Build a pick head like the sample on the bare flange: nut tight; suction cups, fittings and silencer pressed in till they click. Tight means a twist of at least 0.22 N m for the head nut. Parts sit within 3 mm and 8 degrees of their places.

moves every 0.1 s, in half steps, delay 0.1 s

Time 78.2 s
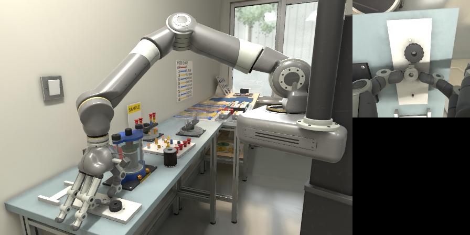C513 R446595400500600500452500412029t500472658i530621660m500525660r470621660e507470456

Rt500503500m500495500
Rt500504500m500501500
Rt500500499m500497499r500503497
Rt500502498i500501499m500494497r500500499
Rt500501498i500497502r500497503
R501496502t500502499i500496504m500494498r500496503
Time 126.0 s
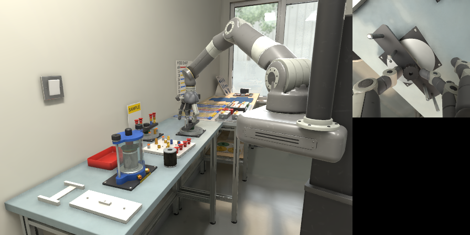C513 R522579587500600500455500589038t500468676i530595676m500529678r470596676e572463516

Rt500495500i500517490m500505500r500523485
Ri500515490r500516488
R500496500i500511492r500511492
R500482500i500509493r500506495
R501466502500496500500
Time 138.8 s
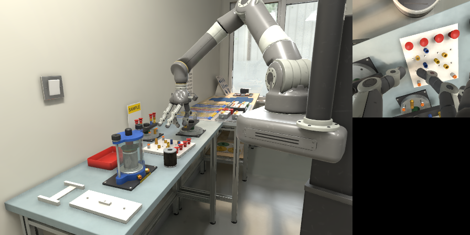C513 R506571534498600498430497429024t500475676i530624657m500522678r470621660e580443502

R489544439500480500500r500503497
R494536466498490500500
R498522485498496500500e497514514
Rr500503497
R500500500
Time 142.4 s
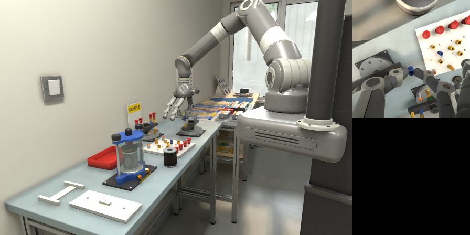C513 R512563554498600498424497436010t500482676i530612667m500515678r470611667e584445505

R523492595502522499500
R519504571500516498500
R510516542500508500500
R503516519502504500500
hold
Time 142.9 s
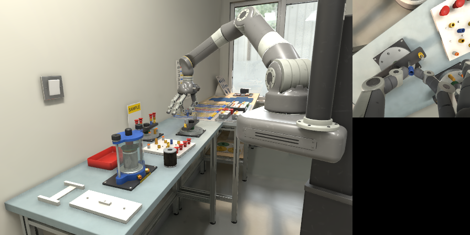C513 R516564573497600498415497448010t500482676i530612667m500515678r470611667e583454512

hold
hold
hold
R500508500500500502500
R500518500
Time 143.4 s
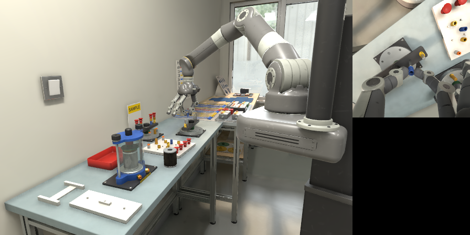C513 R516564574497600499415497448010t500482676i530612667m500515678r470611667e583455512

R502528500
R500534500
R498540500500500502500
R500544500
R500536500
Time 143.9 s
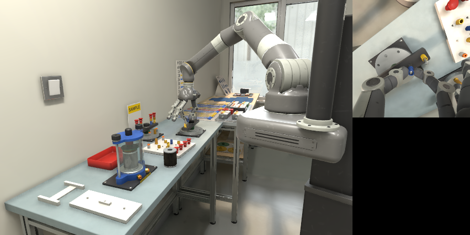C513 R516573574496600498415496448010t500482676i530612667m500515678r470611667e583458515

R500524500
R500512500
hold
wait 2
Rt500501499m500498499
Rt500501500m500499500
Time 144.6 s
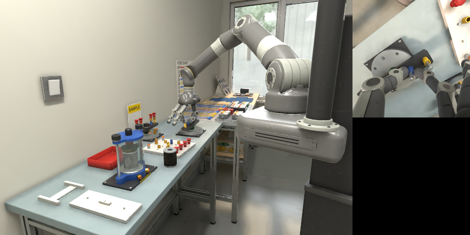C513 R516578574496600498415496448010t500482676i530612667m500515678r470611667e582461516

Rt500499500m500502500
Rt500497500m500503500
Rt500496500m500504500
Rt500495500i500504497m500505500r500504497
Ri500508494r500509494
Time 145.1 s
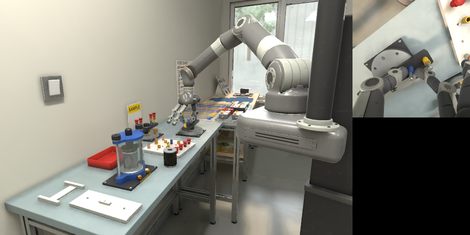C513 R516578574496600498415496448015t500480676i530612667m500518678r470611667e582461516

Ri500510492r500510493
Ri500508493r500508493
Ri500506495r500505496
R500488500r500504497
R500466500
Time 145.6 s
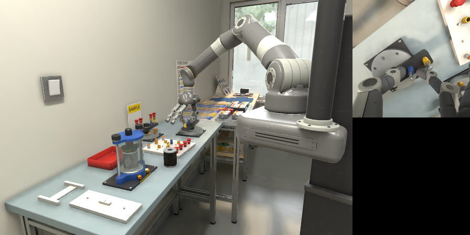C513 R516578574496600498415496448023t500476676i530622659m500522678r470622659e582461516

R500450498
R498444493
R488452474
R471464445e496466476
R456480414499500498500e489464472
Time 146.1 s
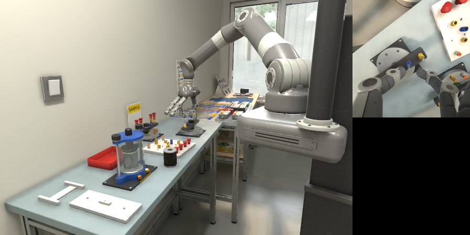C513 R515566572496600498415495448023t500476676i530624657m500522678r470625657e583454512

R449496394e479464468
R443508386500500498500e473468468
R443516384e468476471
R444526387e463484476
R446536389e457492483
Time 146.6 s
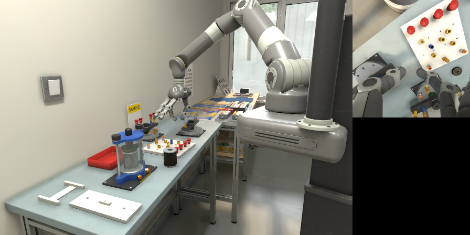C513 R502566544497600499414497448023t500476676i530624657m500522678r470624657e577445504

R451544401e455502489
R461550420500498500500e457512497
R475548446
R487538472
R495526488
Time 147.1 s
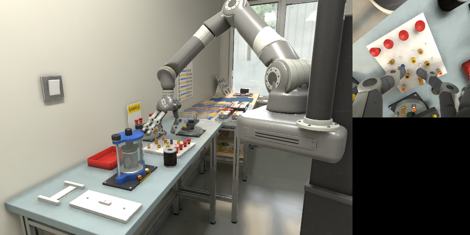C513 R490578520498600499415498448023t500476676i530624657m500522678r470624657e565446501

hold
hold
hold
hold
R500512500
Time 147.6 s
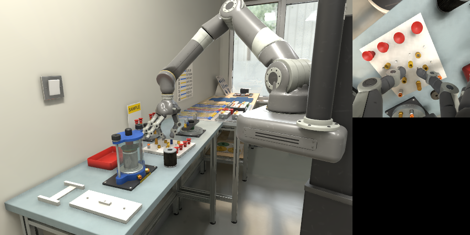C513 R489581518498600499415497448023t500476676i530624657m500522678r470624657e564448502

R502524500
R502532500
R500534500
R500526500
R500518500
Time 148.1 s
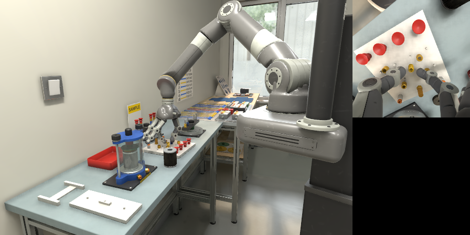C513 R489587518498600498415497448023t500476676i530624657m500522678r470624657e561451504

R500508500
R500502500
hold
hold
Rt500505500m500495500
hold
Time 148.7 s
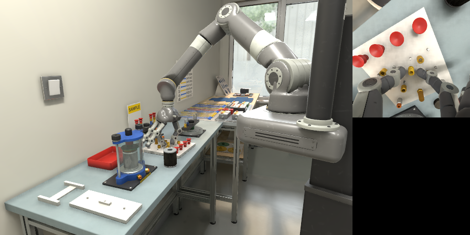C513 R489590518498600499415497448023t500476676i530624657m500522678r470624657e561452504

Rt500505500m500495500
Rt500505500m500495500
Rt500505500m500495500
Rt500501500m500499500
Rt500503499i500497503m500495498r500498501
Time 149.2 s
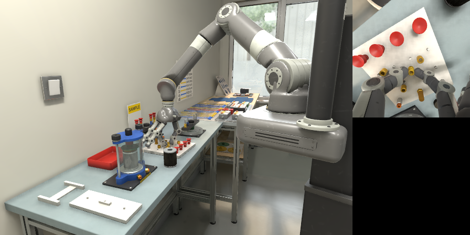C513 R489590518498600499415497448011t500482676i530624657m500516679r470624657e561452504

Ri500493506r500496504
R500492500t500505499i500493506m500493498r500495504
R500476500t500504498m500494498r500492506
R504456509i500496503
R512440524r500493505
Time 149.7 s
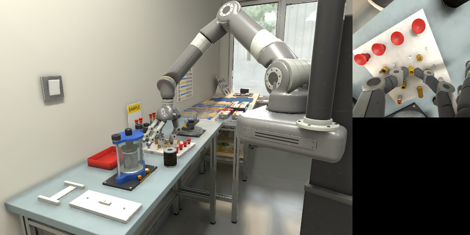C513 R489586518497600499415497448010t500483676i530618663m500516678r470617663e561451503

R522432549i500497502
R533434572i500497502r500496503
R541442591i500497502e549494511
R545452598i500496502e545502516
R548460603e537508518
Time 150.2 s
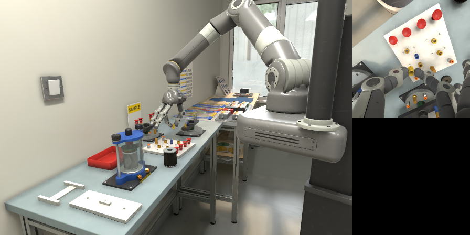C513 R496570533497600499415497448010t500483676i530613666m500516678r470611668e573445502

R548466603e529514518
R547472605e524520521
R549476608e519526523
R549478608e516530527
R549484606
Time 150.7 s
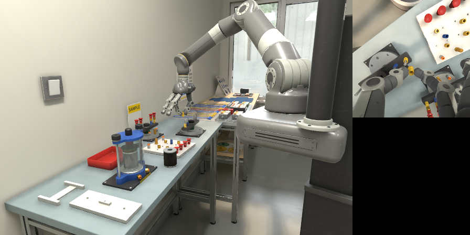C513 R509561562497600498415497448010t500483676i530610668m500516678r470610668e581449508

R549488608
R549492608
R549496608
R549502606
R542510595
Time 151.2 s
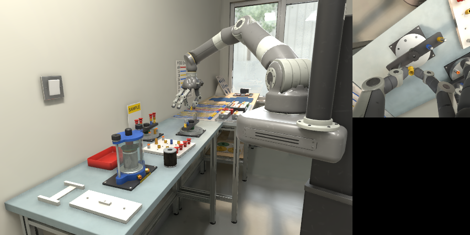C513 R524558595497600498415496448010t500483676i530610668m500516678r470610668e581462517

R533520579
R523526554
R513526528
R505518512
R501508504
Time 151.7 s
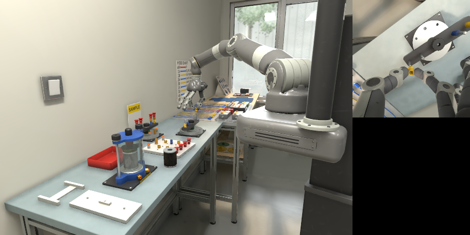C513 R531564610497600498415497448010t500483676i530610668m500516678r470610668e577479524

hold
hold
hold
R500506500
R500516500500500502500
R500526500
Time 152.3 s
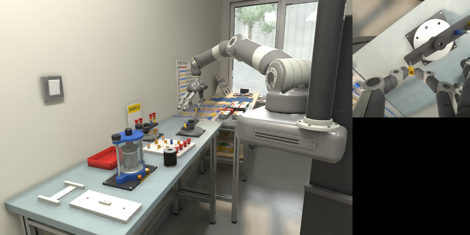C513 R531565610498600499415497448010t500483676i530610668m500516678r470610668e576480524

R500534500500500502500
R500542500
R500544500
R500534500
R500524500500500500500e504518507
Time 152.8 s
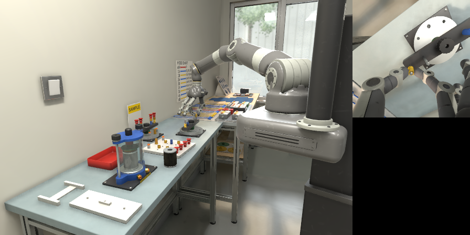C513 R531574611496600498415496448010t500483676i530610668m500516678r470610668e577484526

R500512500
hold
hold
hold
Rt500503500
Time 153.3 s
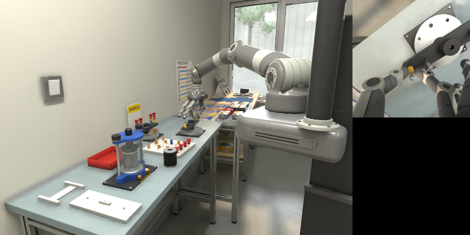C513 R531578611496600498415496448010t500483676i530610668m500516678r470610668e578486526

Rt500501500m500497499
Rt500499500m500501500
Rt500498499m500502500
Rt500497499m500503500
Rt500496500m500504500
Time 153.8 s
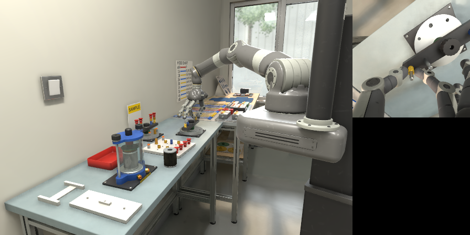C513 R531578611496600498415496448012t500481676i530610668m500516679r470610668e578486526

Rt500496500i500505497m500505500r500505496
Ri500509494r500510493
Rt500498500i500510493r500511492
Ri500509493r500508493
R500498500t500499500i500506495r500504496
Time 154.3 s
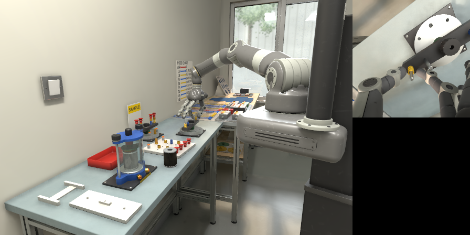C513 R531578611496600498415496448022t500477676i530618663m500522679r470620661e578486526

R500486500r500504497
R500468500i500502498
R499450498
R498442493i500501499r500502498
R490446475498498500500
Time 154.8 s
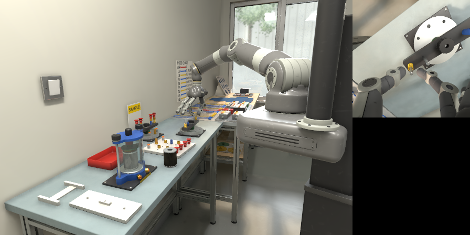C513 R531573611496600498415496448023t500476676i530624658m500522679r470624658e578483525

R478452451500494500500
R466462425500490500500
R456474404500488500500
R450486396500486500500e515432467
R449494392499486498500e508444467
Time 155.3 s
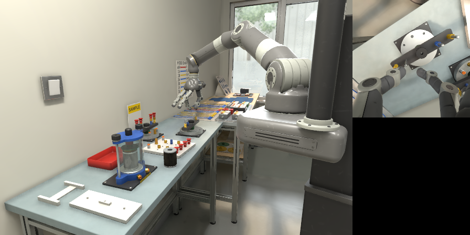C513 R524560595496600498419496442023t500476676i530624657m500522679r470625657e582465518

R449502392498486500500
R449508392498486500500
R449512392498486500500
R449516394498488500500
R451524394500488500500
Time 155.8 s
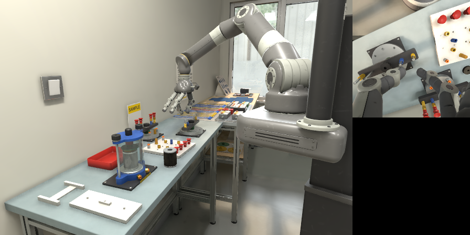C513 R510561565498600498427497432023t500476676i530624657m500522679r470625657e581451509

R450530396500486500500e481486485
R454536399500486500500e477496492
R456544404498488500500
R463550420498490501500
R472554441500492502500
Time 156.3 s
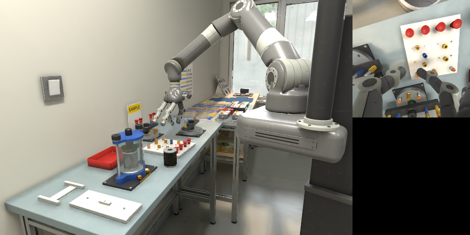C513 R497570537499600498436498424023t500476676i530624657m500522679r470625657e574448505

R484546467
R494534484500498500500
R499518496
hold
R500500500
